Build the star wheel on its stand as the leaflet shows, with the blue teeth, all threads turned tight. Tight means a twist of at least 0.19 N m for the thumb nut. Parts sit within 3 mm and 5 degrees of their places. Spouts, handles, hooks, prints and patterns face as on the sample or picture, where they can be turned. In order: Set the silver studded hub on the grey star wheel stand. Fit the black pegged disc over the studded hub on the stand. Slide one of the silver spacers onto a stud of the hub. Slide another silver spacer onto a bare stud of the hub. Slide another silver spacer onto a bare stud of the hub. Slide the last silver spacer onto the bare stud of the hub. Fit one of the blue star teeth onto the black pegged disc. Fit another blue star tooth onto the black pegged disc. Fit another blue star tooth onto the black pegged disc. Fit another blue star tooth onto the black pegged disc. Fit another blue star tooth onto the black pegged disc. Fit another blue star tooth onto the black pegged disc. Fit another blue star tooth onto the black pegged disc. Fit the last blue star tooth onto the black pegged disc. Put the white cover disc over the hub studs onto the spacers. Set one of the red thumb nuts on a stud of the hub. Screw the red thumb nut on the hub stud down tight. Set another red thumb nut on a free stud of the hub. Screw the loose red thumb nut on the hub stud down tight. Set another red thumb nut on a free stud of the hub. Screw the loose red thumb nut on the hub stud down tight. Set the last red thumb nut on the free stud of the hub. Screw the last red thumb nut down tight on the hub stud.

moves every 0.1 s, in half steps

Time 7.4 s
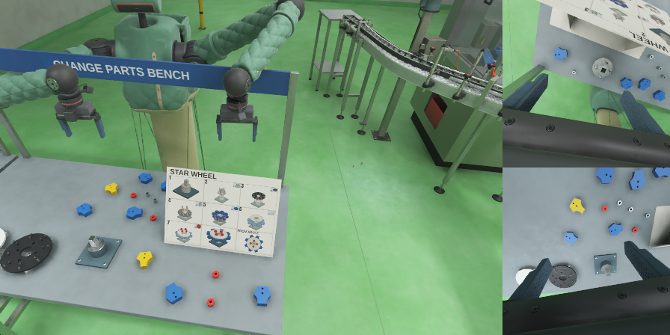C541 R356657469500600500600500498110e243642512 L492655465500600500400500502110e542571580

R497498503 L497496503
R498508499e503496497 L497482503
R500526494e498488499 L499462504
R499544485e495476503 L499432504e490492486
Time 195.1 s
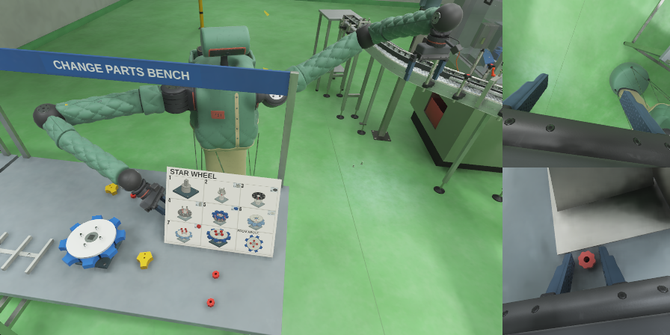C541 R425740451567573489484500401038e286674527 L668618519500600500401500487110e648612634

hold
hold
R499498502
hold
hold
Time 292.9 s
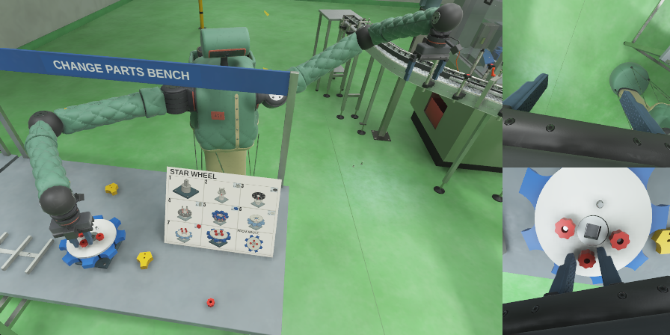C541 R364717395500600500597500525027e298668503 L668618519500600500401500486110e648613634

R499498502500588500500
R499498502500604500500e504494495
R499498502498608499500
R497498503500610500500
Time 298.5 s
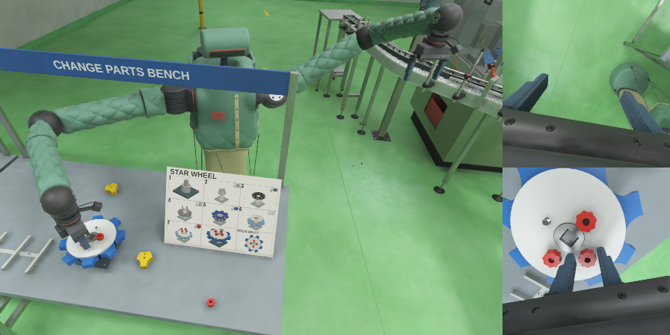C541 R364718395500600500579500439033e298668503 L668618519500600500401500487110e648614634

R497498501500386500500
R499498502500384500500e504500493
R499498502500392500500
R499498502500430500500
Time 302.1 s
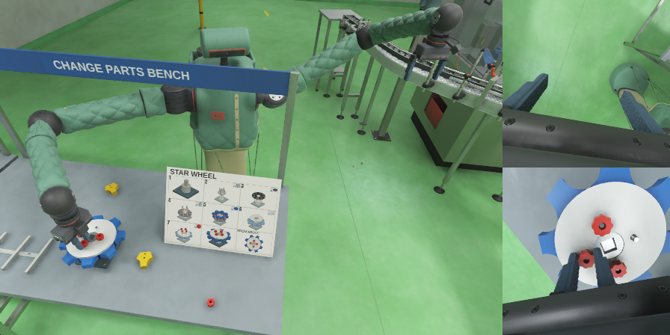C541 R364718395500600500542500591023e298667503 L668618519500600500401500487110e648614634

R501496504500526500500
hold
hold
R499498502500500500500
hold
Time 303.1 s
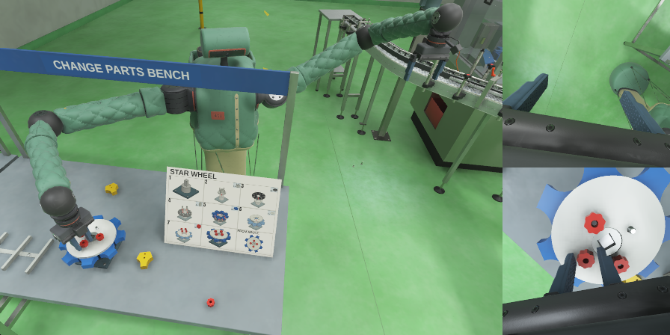C541 R364718395500600500548500588033e298667503 L668618519500600500401500487110e648613634

R499498502500414500500
R499498502500394500500
R497498501500392500500e504500493
R497498501500394500500
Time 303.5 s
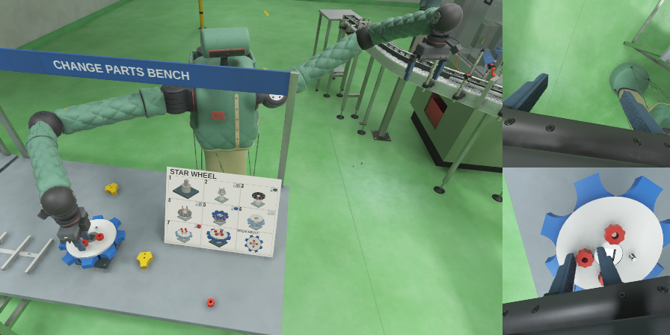C541 R365718395500600500489500599033e298668503 L668618519500600500401500486110e648613634

R499496502500394500500
R499498502500390500500e504496495
R499498502500392500500
R499496502500392500500
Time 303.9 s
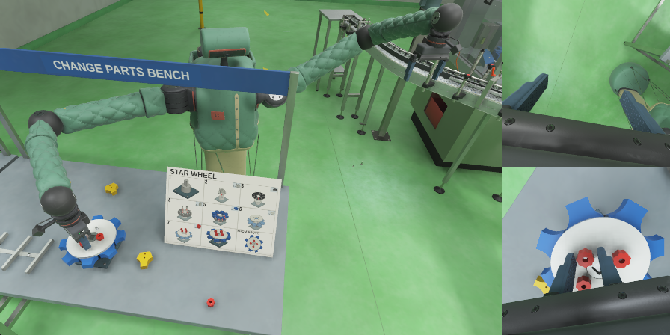C541 R364718395499600500416500555033e298667503 L668618519500600500401500487110e648614634

R499498502501394498500
R497498501501392498500
R497498501500392500500e504500493
R499498502500394500500
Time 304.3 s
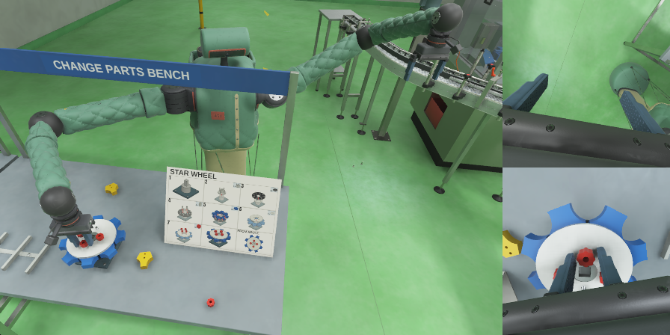C541 R364718395500600500401500489033e298668503 L668618519500600500401500486110e648613634

R499498502500394500500
R499500502500392500500e504502493
R499498502500394500500
R499496502500392500500
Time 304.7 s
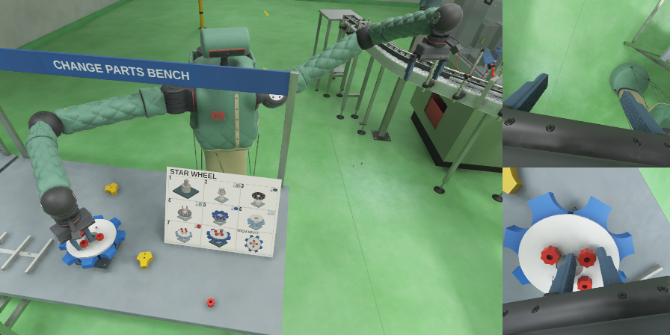C541 R365718395499600500446500416033e298668503 L668618519500600500401500486110e648613634

R497498503501394498500e504496495
R497496501501392498500
R497496501500394500500
R499498502500392500500
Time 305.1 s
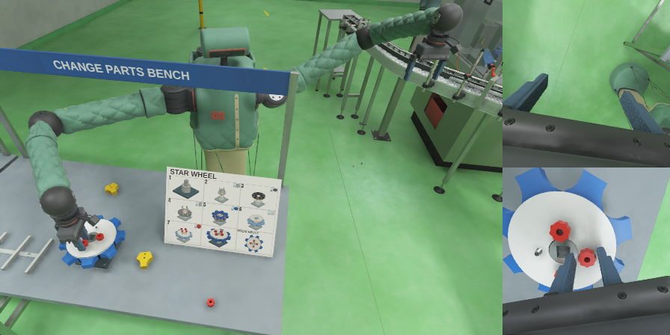C541 R364718395500600500511500401033e298668503 L668618519500600500401500486110e648613634

R499498502500392500500
R499498502500392500500e504500493
R499498502500394500500
R499496502500392500500
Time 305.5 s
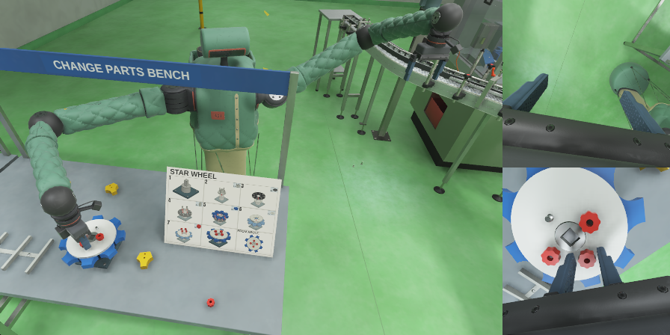C541 R364718395500600500584500446033e298668503 L668618519500600500401500486110e648613634

R499498502500392500500e504502493
R497498501500390500500
R497498501500400500500
R499498502500438500500
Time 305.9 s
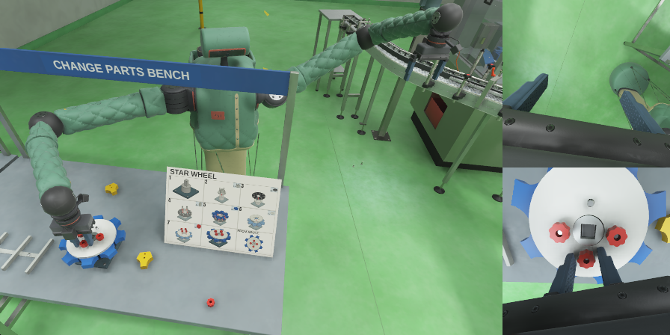C541 R364718395500600500598500520033e298669503 L668618519500600500401500486110e648613634

R499498502500476500500
hold
hold
R499498504500506500467
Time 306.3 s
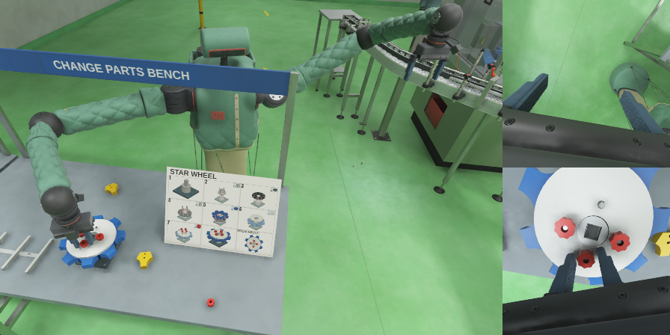C541 R365718395500600500595500530033e298669503 L668618519500600500401500486110e648613634

R499498504500518500500e504494495
R497498501500552500500
R497496501500586500500
R499496502500604500500
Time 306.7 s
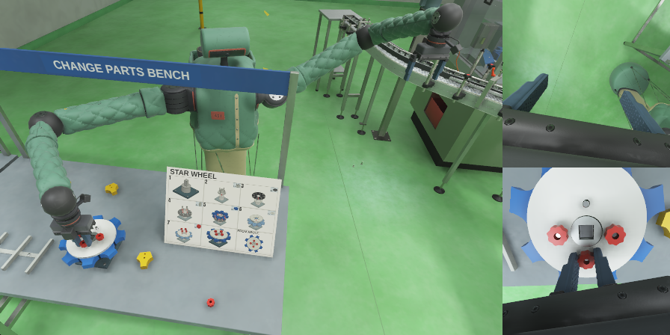C541 R364718396500600500600500495023e298668503 L668618519500600500401500486110e648613634

R497496501500608500500e504500493
R497496501498606499500
R497496501498608499500
R496496501500608500500e504498493
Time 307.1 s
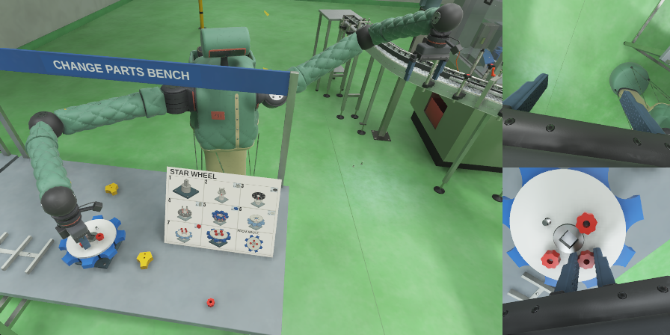C541 R365718395500600500574500433023e298669503 L668618519500600500401500486110e648613634

R496496501500608500500
R495496503498610499500
R495496503500608500500e504498495
R494496504499608502500
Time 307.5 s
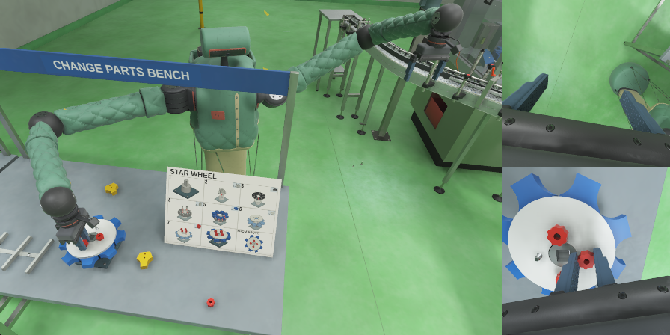C541 R365718395500600500494500400023e298668503 L669618519500600500401500486110e648613634

R494496504499608502500
R496496505500608500500
R496496507499606502500e504498495
R496496507499606502500e504496493
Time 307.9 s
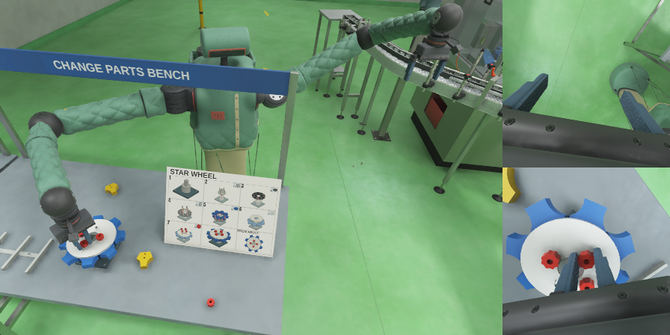C541 R365718395500600500425500434023e298668503 L668618519500600500401500486110e648613634

R496496507502606501500e504498493
R498496508502608501500e504498493
R497496510502610501500e504498493
R497496510502608501500
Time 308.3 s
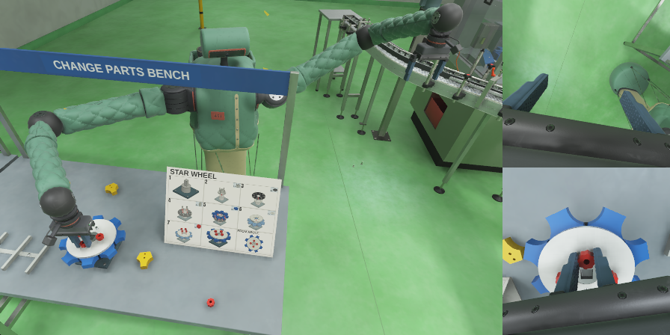C541 R364718394500600499400500506023e298668503 L668618519500600500401500487110e648614634

R499496510502610501500
R499496508502610501500
R501496509502606501500e504500493
R501496509500608500500e504496493
